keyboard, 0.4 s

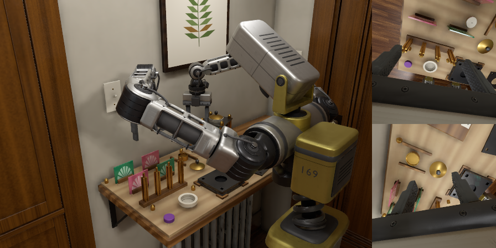R 38 498 1271, 1 100 0, 98 -1 -21, 62. L -139 456 1068, 0 100 0, 70 0 71, 110. Base. Camera 702, -1 37 93, 100 2 0

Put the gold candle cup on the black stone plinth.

R> a56 f72 w24 e17
